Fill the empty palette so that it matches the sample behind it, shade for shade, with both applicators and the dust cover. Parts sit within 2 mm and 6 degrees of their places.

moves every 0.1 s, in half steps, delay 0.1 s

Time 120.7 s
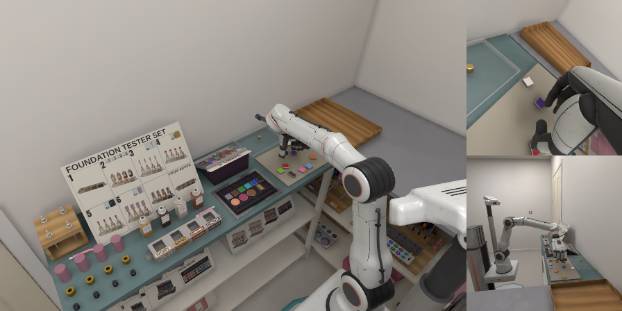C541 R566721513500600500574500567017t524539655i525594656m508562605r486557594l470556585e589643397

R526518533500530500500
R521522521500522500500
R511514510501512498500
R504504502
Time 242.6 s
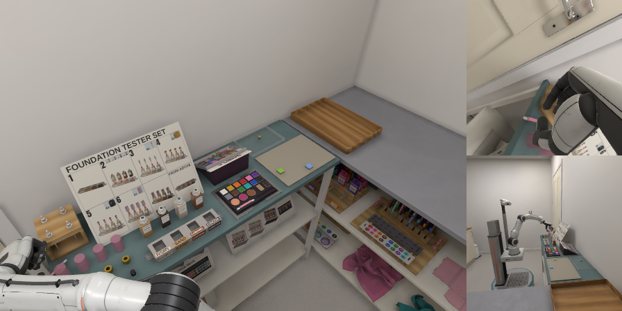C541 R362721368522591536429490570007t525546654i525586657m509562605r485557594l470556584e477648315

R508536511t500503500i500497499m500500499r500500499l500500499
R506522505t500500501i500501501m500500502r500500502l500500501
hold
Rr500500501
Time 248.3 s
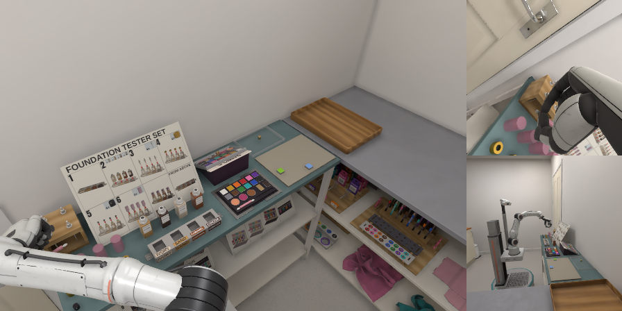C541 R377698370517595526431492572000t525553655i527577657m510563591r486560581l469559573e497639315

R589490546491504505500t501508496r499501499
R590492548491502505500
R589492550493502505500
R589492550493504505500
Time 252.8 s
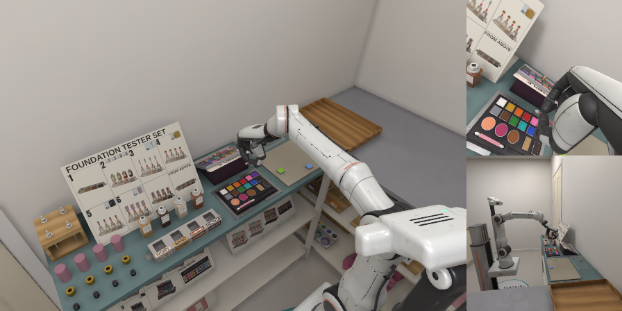C541 R523695468499600499439500579000t525553655i527577657m510563592r486560582l469559574e595635354

B496464499
B497472500
B498483500
B499493500
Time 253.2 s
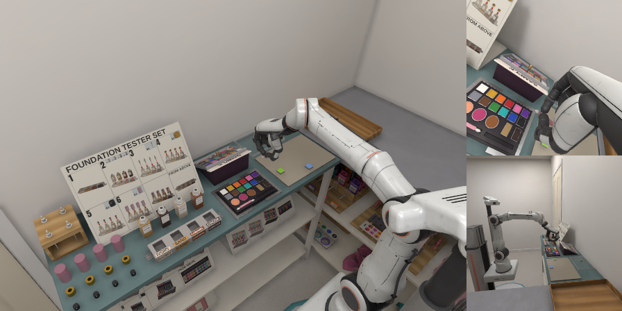C541 R535695476499600499439500579000t525553655i527577657m510563592r486560582l469559574e604635360

hold
hold
hold
hold
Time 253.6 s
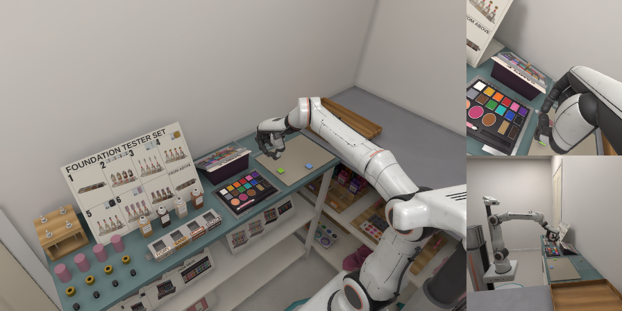C541 R536695476499600499439500579000t525553655i527577657m510563592r486560582l469559574e606635361

R506514514504500495500
R514532531508500488500
R517550546511500483500i500497499r500500501l501500501
R522560555516500481500t500505497i500496498m500500499r500501500l501500500
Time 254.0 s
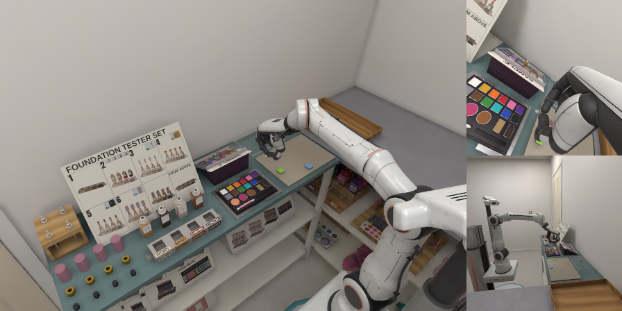C541 R537698480503600502439501579000t525553655i527577657m510563592r486560582l469559574e605635363

R524566561517498479500t501506497i501495498r500501499l501500499
R526566562517498479500t501507496i501494497m500500498r500501498
R525568559517500479500l500501499
R521566553518500482500t501508496i501493496m500501498r500500498l500501499
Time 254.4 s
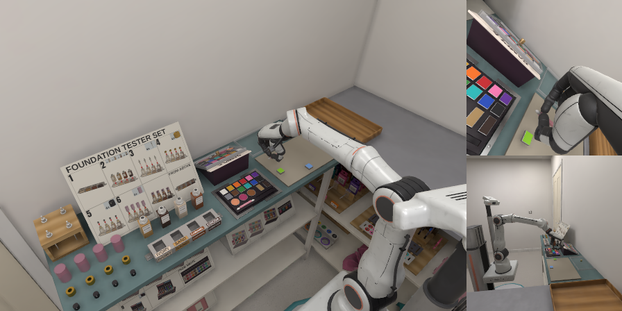C541 R544714495520597513439502579000t524554654i526577658m510563591r486561581l469559573e600636373

R516556539513500486500
R511540523509500491500
R506520510
R504504502
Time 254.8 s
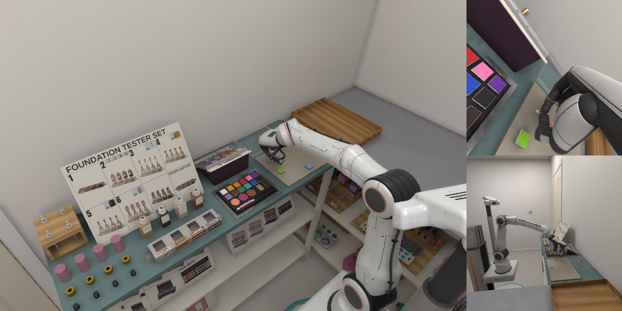C541 R547724503528594520439502579000t524554654i526577658m510564589r486561580l469560572e598637377

hold
hold
R501500498502500501500
hold
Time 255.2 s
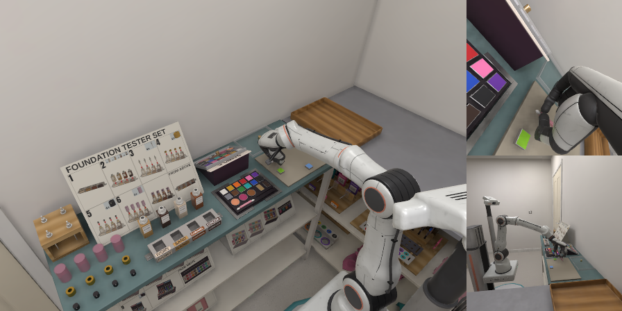C541 R547725503529594521439501579000t524554654i526577658m510564589r486561580l469560572e598637377

R503500499
R502504501
R502510501
R500512500
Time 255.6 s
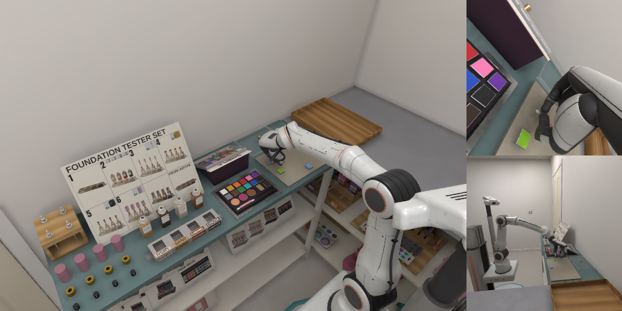C541 R547726503528593522439500579000t524554654i526577658m510564589r486561580l469560572e598637377

R501510498
R501506498
R503506499
hold
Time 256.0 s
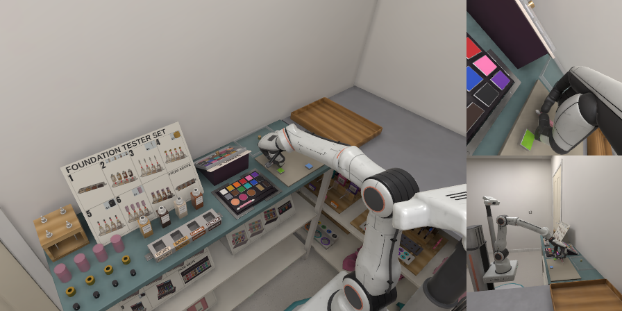C541 R547728503528593522439500579000t524554654i526577658m510564589r486561580l469560572e597637378

R501502498
hold
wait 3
R503498499
R504498500
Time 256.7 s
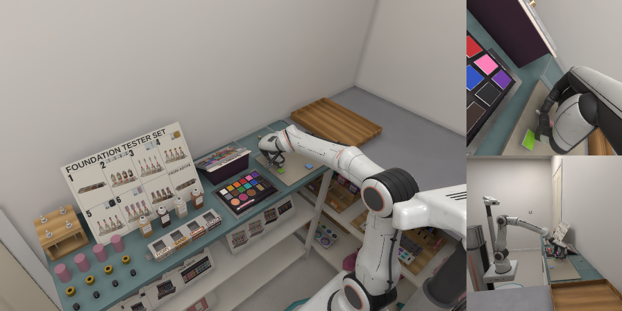C541 R547729503528593522439500579000t524554654i526577658m510564589r486561580l469560572e597637378

hold
R503498499
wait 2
Rt501505498i501495497
Rt500501499i500499499
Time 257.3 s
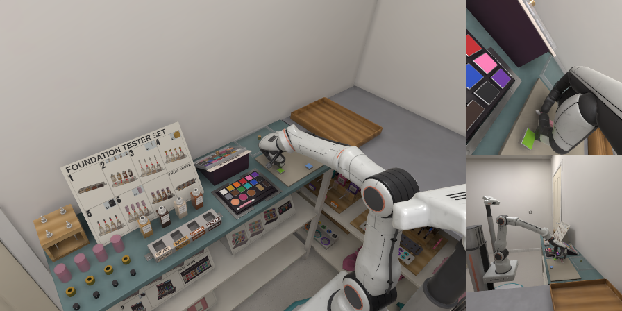C541 R548729503528593522439500579000t524554654i526577658m510564589r486561580l469560572e597637378

R501496498t500499500i500501500
Rt500498500i500502500
Rt500497500i500503500
Rt500495500i499507499m500498506r500500504l501498504
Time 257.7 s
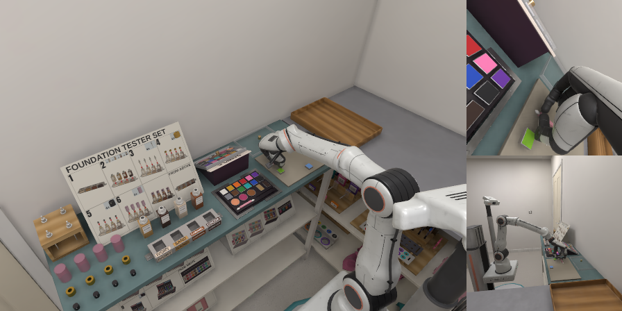C541 R548729503528593522439500579000t524553654i526578658m510564589r486561580l469560572e598637378

Rt500497500m500497510r500499506l500498504
Rm499497511r500495507l501497508
Ri500501500m499500509r500497508l500499505
Rm499501506r499501505l501500505
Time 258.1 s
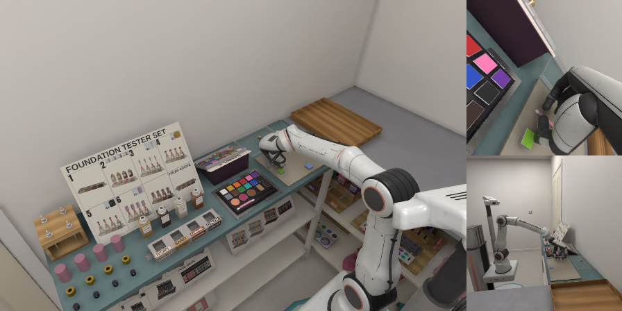C541 R548729503528593522439500579003t524549654i525585657m509561598r486559585l469557577e598637378

R503494499499500502500i500499500m500500503r500501505l501500502
R505482503495498506500m500500503r500500503l501500502
R509472504490496511500r500499502l500500502
R513478506484496519500r500499502l500500502
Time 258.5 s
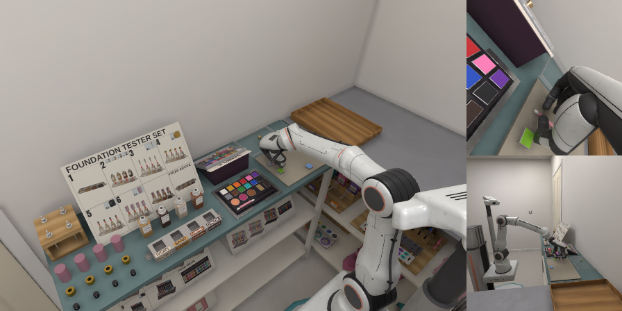C541 R548726504525595519438501578003t524549654i525585657m509561604r486558592l470557582e598637378

R514488507481496524500m500501501l500499502
R515496510478496527500
R515502510479496525500l501499501
R512508508484496519500
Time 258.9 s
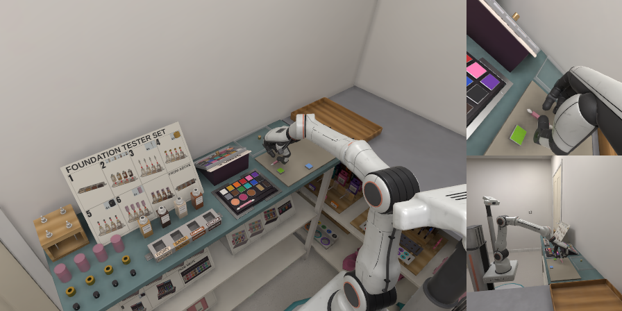C541 R550724505508599506435501576003t524549654i525585657m509562605r486557594l469556584e599638384

R507510504491498513500
R504506502496498507500
R503500499498500504500
R501498498
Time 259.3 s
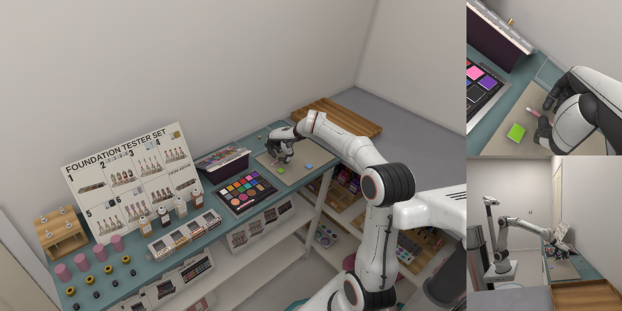C541 R550726506500600500433500575003t524549654i525585657m509562605r486557594l470555585e600639387

hold
R501502498
R501506498500502500500
R501512498500504500500
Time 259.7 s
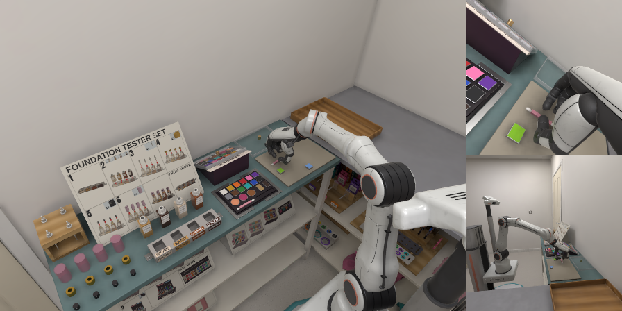C541 R550727505499600499434500575003t524549654i525585657m509562605r486557594l470555585e600639387

R501512498501504498500
R501510498
R501506498500502500500
hold
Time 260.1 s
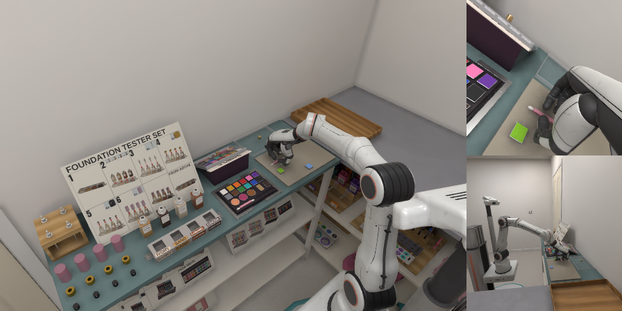C541 R550729505500600499436501577003t524549654i525585657m509562605r486557594l470555585e599639387

hold
Ri500499500
Rt501504501i501495500
hold
Rt500504500i500494499
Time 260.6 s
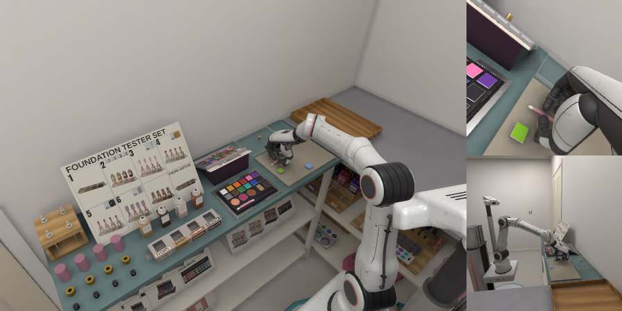C541 R551730505500600499436501577000t524551655i526582657m509562605r486557594l470555585e599639387

Rt500504500i500495500
Ri500495500
Rt500504500i501495500
Rt500500499i500498499
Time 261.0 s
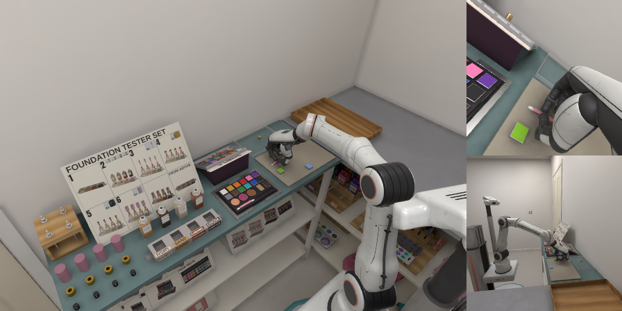C541 R551729505500600499436501577000t524554655i526578658m509562605r486557594l470555585e599639387

Rt501503497i501496497m500500498r500501498l500500498
Rt501506496i501494496m500499495r500500496l501500496
Rt501508496i501493496r500500496
R499482493m500500495r500500496l501501496
